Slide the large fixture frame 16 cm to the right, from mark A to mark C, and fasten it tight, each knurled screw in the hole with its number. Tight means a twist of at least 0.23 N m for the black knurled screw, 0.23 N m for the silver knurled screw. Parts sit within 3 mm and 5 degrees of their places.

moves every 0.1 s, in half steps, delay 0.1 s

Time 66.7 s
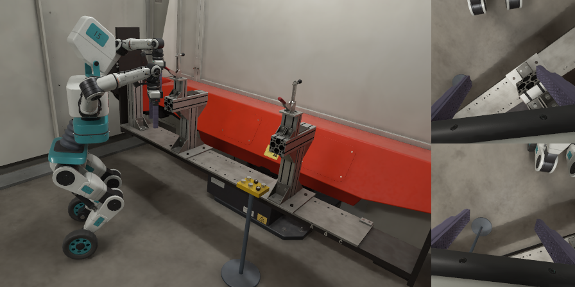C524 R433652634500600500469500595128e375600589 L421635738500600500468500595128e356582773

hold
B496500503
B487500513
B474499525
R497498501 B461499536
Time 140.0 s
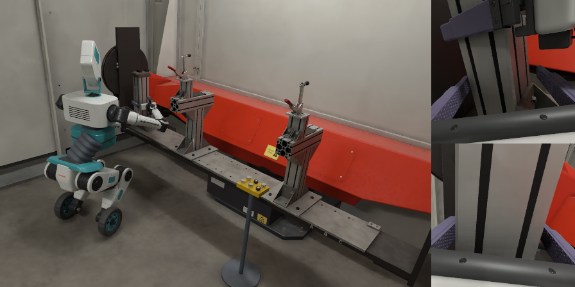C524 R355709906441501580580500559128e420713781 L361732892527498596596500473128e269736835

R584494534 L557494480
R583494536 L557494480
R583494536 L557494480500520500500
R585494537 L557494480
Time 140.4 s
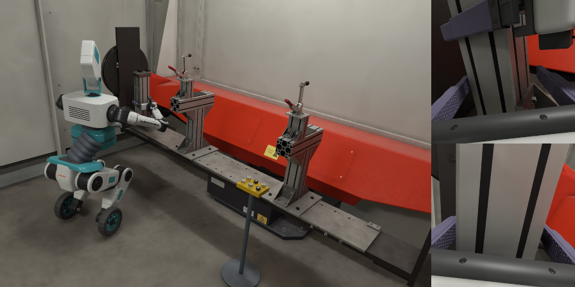C524 R356709907441501581581500559128e420713781 L362732893527498596596500473128e270736836

R586494535 L558494480
R586494535 L558494480
R586494535503522503500 L557494480
L555494477
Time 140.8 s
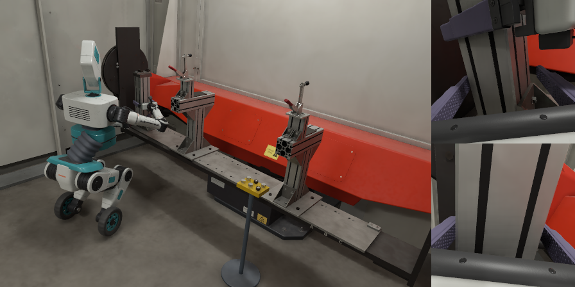C524 R357709908441501581581500559128e420713782 L363732894527498596596500473128e270735836

R582494532501520503500
hold
hold
R540496514502510501500 L525496487500508500500
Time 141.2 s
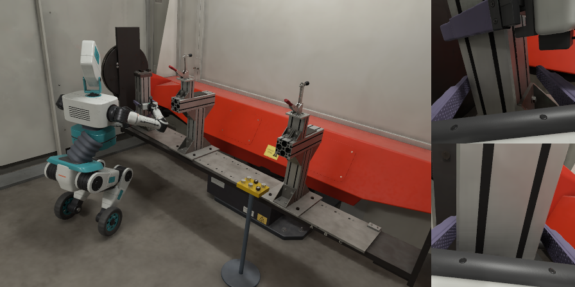C524 R358709909442500582582500558128e419713782 L364732895528498596596500472128e270735836

R507498504500502500500 L504498499500504500500
R496498501500494500500 L500498506499516502500
R493498496500488500500 L505498512499532502500
R484500491500484500500e491502508 L509500519499546502500
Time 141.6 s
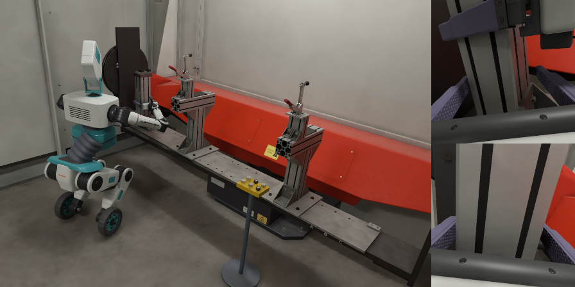C524 R358708908440500580580500560128e419713782 L365732895535498594594501465128e268735837

R474498490500480500500e488500513 L511500518499554502500
R476498488500480500500e487502515 L517500514497560501500
R481500486500480500500e488500513 L522500509497562503500
R484498485500478500500 L525500506497560503500
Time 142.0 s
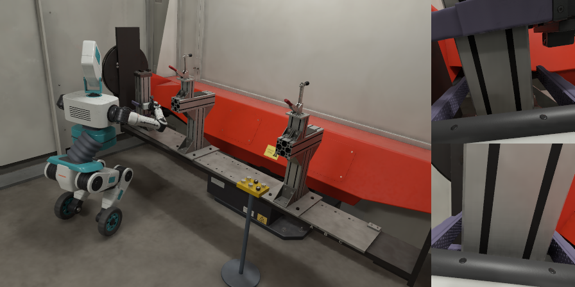C524 R353708906429500570570500571128e417713785 L367732899570500572572501430128e248727845

R488500484500480500500 L525500501497558503500
R490500484500484500500 L522502496497550503500
R493500487500488500500 L519504491499538502500
R496500492 L511506493499520502500
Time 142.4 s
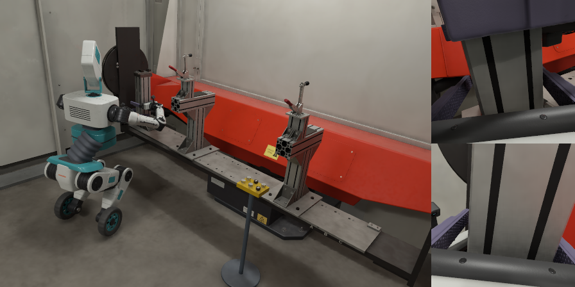C524 R350708902420500560560500580128e414713787 L372731899592503539539500408128e240722847

R499500497500498500500 L503504499
hold
R500500500
hold
hold
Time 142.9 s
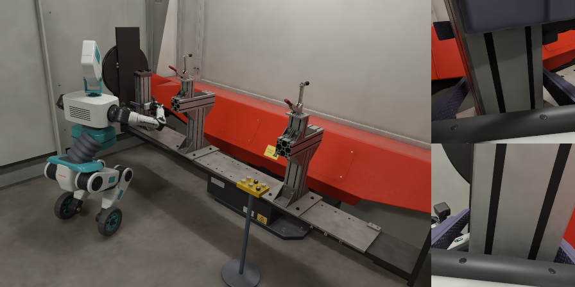C524 R349708902419500558558500581128e414712788 L373732898594503534534500406128e241725845

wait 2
R492496493502498501500 L506496487501504498500
R483494486502494501500 L510492476503506499500
R475490480504492501500 L512490468503506499500
R468486475504490499500 L515486459504508499500
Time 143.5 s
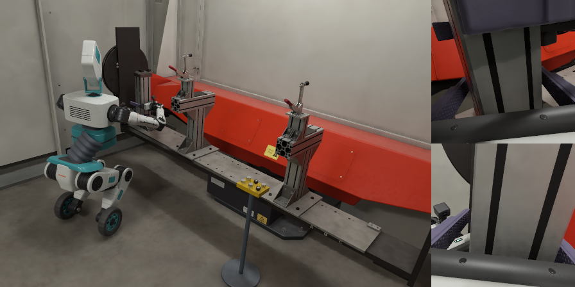C524 R349708902418500558558500582128e414713788 L373732898594503533533500406128e241726845

R463482472507488498500 L519482452
R459480469 L521480446506510500500
R456478465 L520478441507512498500
R454478465507486498500 L521478439
